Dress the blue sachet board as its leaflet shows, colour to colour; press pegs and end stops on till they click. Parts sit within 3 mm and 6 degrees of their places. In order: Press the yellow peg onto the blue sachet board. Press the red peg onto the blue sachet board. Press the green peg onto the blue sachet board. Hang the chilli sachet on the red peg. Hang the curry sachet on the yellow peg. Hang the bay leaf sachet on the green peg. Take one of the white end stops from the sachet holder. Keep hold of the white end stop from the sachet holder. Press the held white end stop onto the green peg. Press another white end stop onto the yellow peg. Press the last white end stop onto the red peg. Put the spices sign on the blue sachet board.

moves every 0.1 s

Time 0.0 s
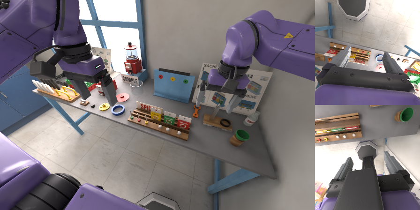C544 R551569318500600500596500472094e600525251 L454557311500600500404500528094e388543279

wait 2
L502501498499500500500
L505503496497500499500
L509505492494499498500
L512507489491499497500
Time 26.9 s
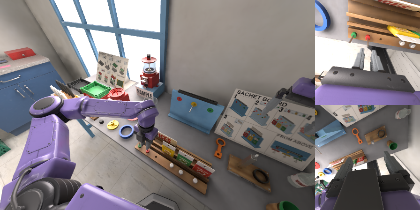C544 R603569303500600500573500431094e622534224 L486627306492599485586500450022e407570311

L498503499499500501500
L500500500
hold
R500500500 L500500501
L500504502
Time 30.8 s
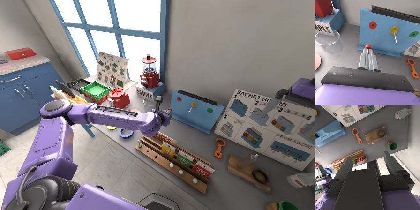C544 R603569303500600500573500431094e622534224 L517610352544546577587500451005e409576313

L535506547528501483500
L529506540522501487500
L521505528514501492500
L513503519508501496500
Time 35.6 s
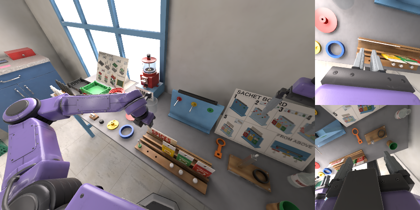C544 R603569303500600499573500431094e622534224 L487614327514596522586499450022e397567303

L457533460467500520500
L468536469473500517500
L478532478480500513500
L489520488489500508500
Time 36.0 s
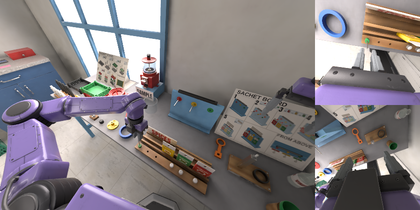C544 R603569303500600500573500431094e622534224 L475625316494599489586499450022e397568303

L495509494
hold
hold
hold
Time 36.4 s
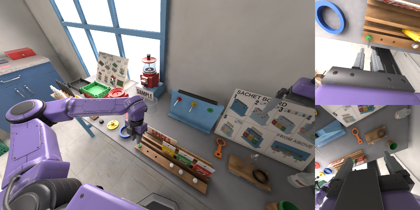C544 R603569303500600500573500431094e622534224 L474627314491598485586500450022e397569304

L500505501
L500511501
L500523501
L501532501
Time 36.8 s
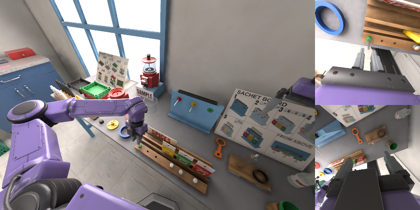C544 R603569303500600500573500431094e622534224 L474630314491598485586500450022e397570304

L501537500
L501536501
L500527500
L500518500500501499500
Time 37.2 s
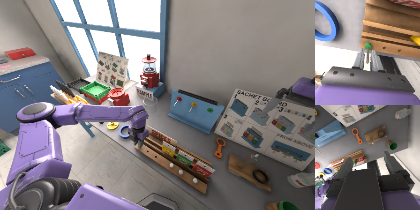C544 R603569303500600500573500431094e622534224 L474642315491598485586500450022e399574305

hold
L500503500
L500501500500500500500
hold
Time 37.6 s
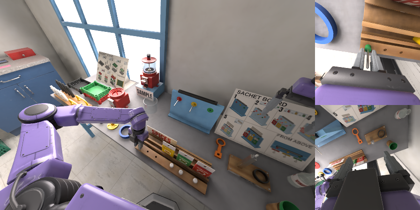C544 R603569303500600500573500431094e622534224 L474645315491598485586500449022e399574305

L500500500500500500478
hold
hold
hold
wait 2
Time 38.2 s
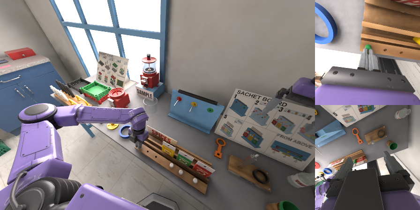C544 R603569303500600500573500431094e622534224 L474645315491598485586500449005e398574305

L500495500
L500488500
L502472499503500499500
L506457499506500497500e493488494
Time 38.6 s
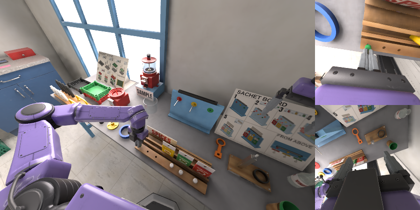C544 R603569303500600499573500431094e622534224 L475639314492599486586500449005e398573305

L512441498511499493500e493486492
L519432498515500490500
L530435500520500488500
L541446503523500486500
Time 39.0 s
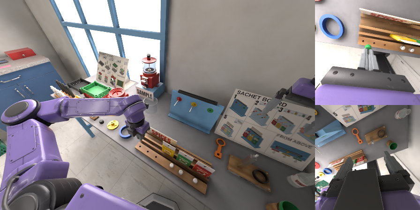C544 R603569303500600500573500431094e622534224 L482618315503600506586500449005e396568303

L557464509525500484500
L571479514527500482500
L581491517529500481500
L586497518530500481500
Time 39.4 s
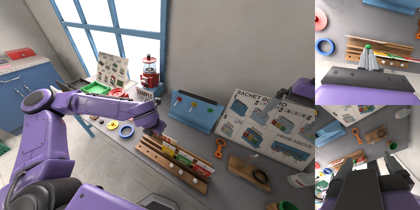C544 R603569303500600499573500431094e622534224 L505611320521591537586501450005e408562310

L588499518531501480500e571498528
L589499518531501480500e576500523
L588499519531501479500e579503516
L587499520531501479500e578504510
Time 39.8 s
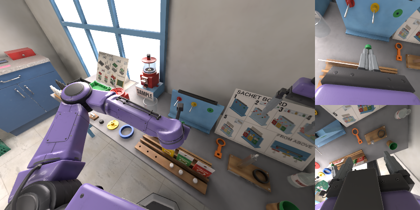C544 R603569303500600499573500431094e622534224 L534610327538566565587500450005e432561319

L584502523532501479500
L581504525532501480500
L571505527529501482500
L559505526524501485500
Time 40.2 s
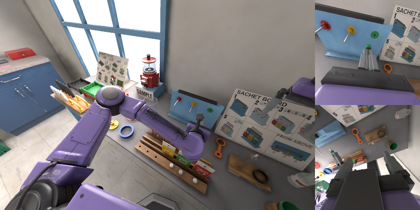C544 R603569303500600500573500431094e621534224 L561611337548530583587500450005e458565320

L539503522515501490500
L522502516508501495500
L509501509503501498500
hold
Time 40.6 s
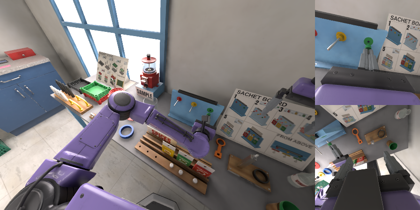C544 R603569303500600500573500431094e622534224 L569612342550518585586500449005e467569318

hold
hold
L502501502
L504500505500499500500
L506500509
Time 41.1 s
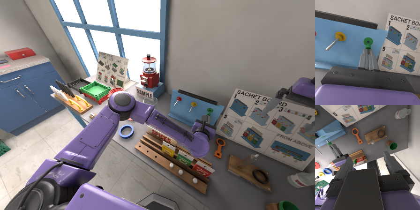C544 R603569303500600500573500431094e622534224 L569612343550518585586500449005e467570318

L507500512501499500500
L507501512
L507500512
L506500511
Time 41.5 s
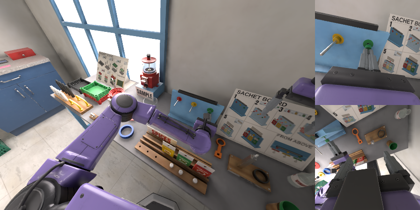C544 R603569303500600500573500431094e622534224 L572612347549517585587500450005e469571318

L506500510
L507500511
L508500512
L508500512
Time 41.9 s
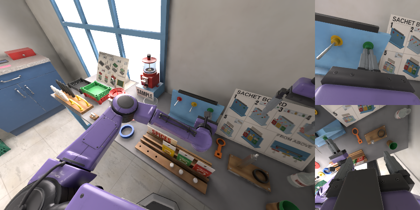C544 R603569303500600500573500431094e622534224 L573612350549517585587500450005e470572319

L508501513
hold
hold
L504501506
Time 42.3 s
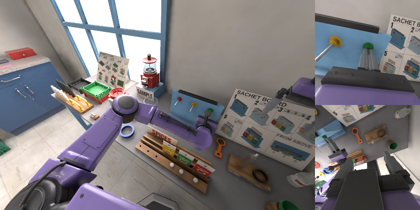C544 R603568303500600500573500431094e623534225 L574612351549517585587500450005e471573319

L501501503
L500501500
L499501498
hold
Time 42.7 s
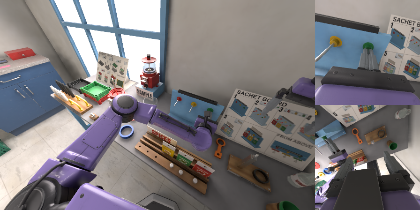C544 R603569303500600499573500431094e622534224 L573612350549517585587500450005e469572318

hold
hold
L500501499500500500517
L500500499
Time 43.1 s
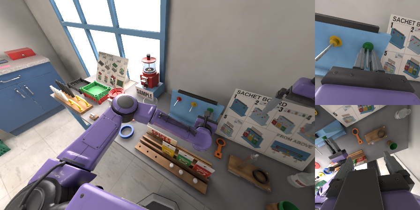C544 R603569303500600499573500431094e622534224 L573612349549517585587500450022e469572318

L499499497
L495497493499500501500
L489494481496500503500
L482490469492500505504
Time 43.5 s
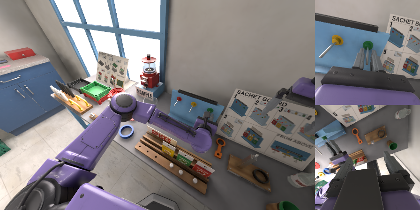C544 R603569303500600499573500431094e622534224 L571611346549520585587500450026e468571318

L477487456485500509500
L475488446478500513514
L477492441473500517500
L480498439470500518514
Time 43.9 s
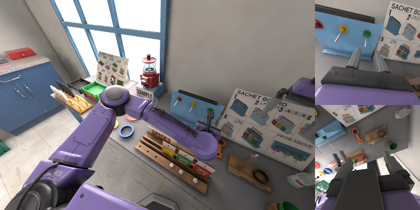C544 R603569303500600500573500431094e622534224 L564607328544547576586500450053e464563319

L483503439469500519500
L485505438468500520514
L486506437468500520500
L486508437468500520510
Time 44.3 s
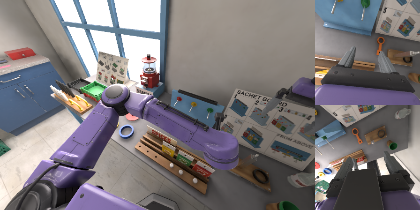C544 R603569303500600499573500431094e622534224 L559609307531579553586500450078e467561317

L486514440469500519500
L486520445470500518500
L488522457476500515500
L491520470482500511500
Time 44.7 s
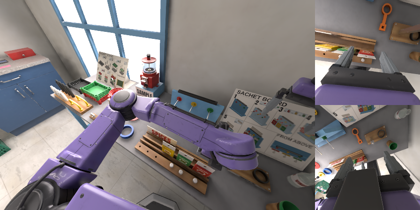C544 R603569303500600500573500431094e622534224 L555615290514596524586500450078e473566316

L495513483490500506500
hold
hold
hold
hold
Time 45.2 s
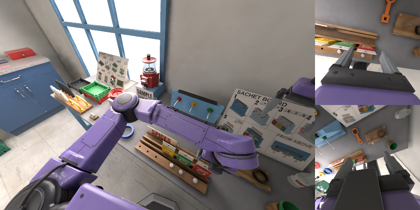C544 R603569303500600500573500431094e622534224 L554618287511598518586500450078e474568316

L500505500
L499511499
L498519498
L497524498
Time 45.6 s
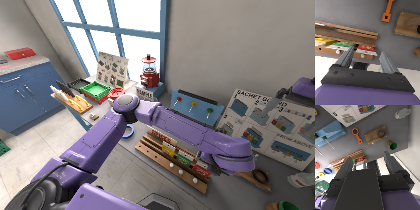C544 R603569303500600500573500431094e622534224 L554622286510598518586500450078e474570316

L498523499
L499517500
L500509500
hold
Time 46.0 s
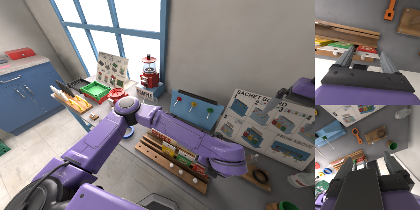C544 R603569303500600500573500431094e622534224 L554627286510598518586500450078e474574316

hold
hold
L500500500500501500489
hold
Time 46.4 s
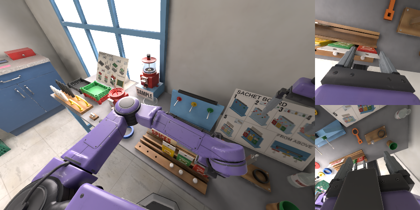C544 R603569303500600500573500431094e622534224 L554627286511598518586500449069e474574316

hold
hold
L499500500500500500497
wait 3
L500493500
L500484500
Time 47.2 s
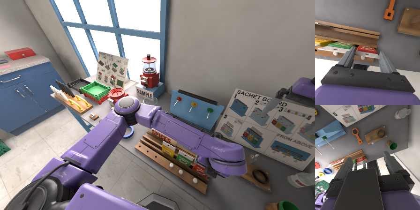C544 R603569303500600500573500431094e622534224 L553626286511598518586500449069e474574316

L502468503
L503456507
L503450519
L499453533
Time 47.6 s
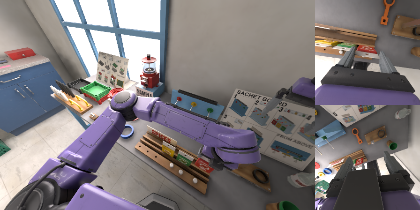C544 R603569303500600500573500431094e622534224 L554612290511598518586500449069e473566316

L487466550
L474480563
L463492571
L458499574e446506513
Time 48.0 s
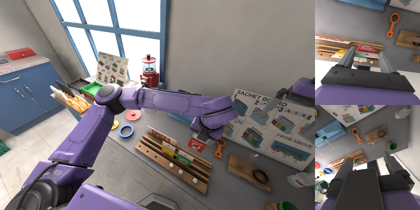C544 R603569303500600500573500431094e622534224 L545605311511598518586500449069e461562319

L457502574
L459505575500499501500
L461507576
L463510575
